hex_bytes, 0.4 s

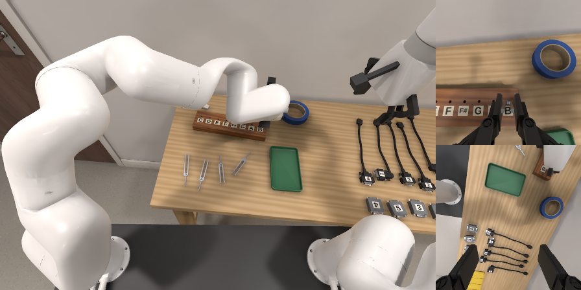R 376 399 389, -8 100 5, -18 -7 98, 89. L 162 595 532, 12 82 56, 98 0 -21, 19. Camera 1495, 0 83 56, 100 0 0

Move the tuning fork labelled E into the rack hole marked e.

8008008008008008000008318007B6800800800FFF
